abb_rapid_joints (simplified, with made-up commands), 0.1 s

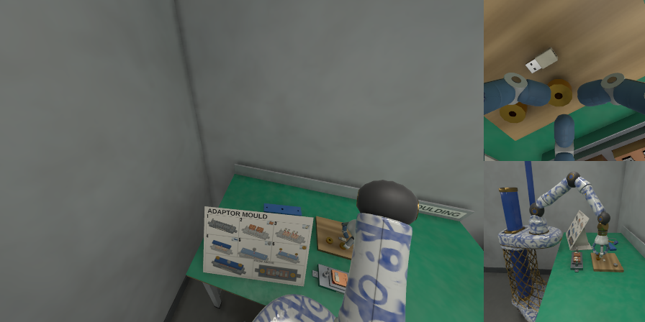R joints -9 49 -26 97 30 42 111, 544 -78 62, -1 1 -100, -79 -61 0, 26, tips 0 -21 133, 18 10 133, -18 10 133. Torso joints 577. Base. Camera 15 192 813, 68 37 -63, 48 -88 0
MoveAbsJ [-9.4,48.6,-25.8,97.0,29.9,41.8,110.9], v10, fine, tool0;
g_MoveTo 25.8;
Set_thumb [0.0,-21.1,132.7];
Set_index [18.2,10.2,132.6];
Set_middle [-18.0,10.3,132.6];
Set_torso [577.2];
Set_base [0.0,0.0,0.0];

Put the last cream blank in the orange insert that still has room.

MoveAbsJ [-12.0,53.1,-29.5,92.0,34.8,44.6,127.3], v200, fine, tool0;
g_MoveTo 25.5;
Set_thumb [0.0,-21.4,132.5];
Set_index [18.0,10.1,132.5];
Set_middle [-17.7,10.1,132.5];
Set_base [0.0,-0.1,0.0];
